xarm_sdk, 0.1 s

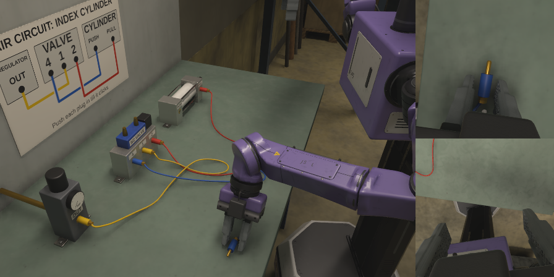R 335 -126 1230, 0 0 -100, 0 -100 0, 94. L 481 429 876, 14 35 -93, 93 -38 0, 28. Base. Camera 513 947 1529, 4 -81 -58, -100 -5 0
right.set_servo_cartesian([334.8, -125.6, 1229.9, -179.9, -0.1, 0.1])
right.set_gripper_position(850)
left.set_servo_cartesian([481.2, 429.0, 876.4, 179.9, -22.0, 68.0])
left.set_gripper_position(255)
base.move(0.0, 0.0, 0.0)

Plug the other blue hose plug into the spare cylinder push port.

right.set_servo_cartesian([335.2, -125.5, 1229.8, -180.0, -0.1, 0.1])
left.set_servo_cartesian([481.3, 429.1, 875.3, 179.9, -21.9, 68.0])
left.set_gripper_position(2)
